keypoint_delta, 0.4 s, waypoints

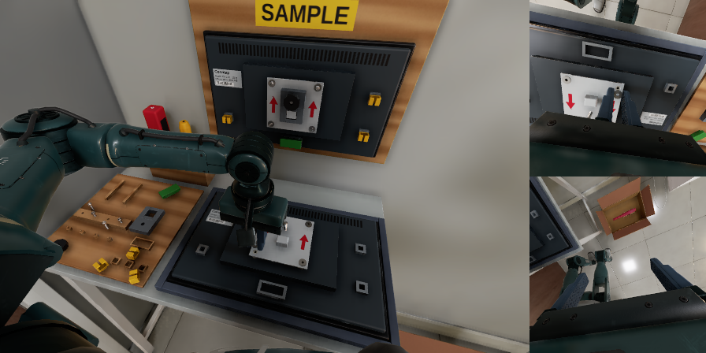R 409 212 35, 0 100 0, 91 0 -41, 110. L -19 429 291, 0 100 0, -95 0 30, 15. Base. Head 24 41. Camera 529, 0 66 75, 100 0 0

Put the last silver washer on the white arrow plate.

R500500500 L500521501504500498495500501
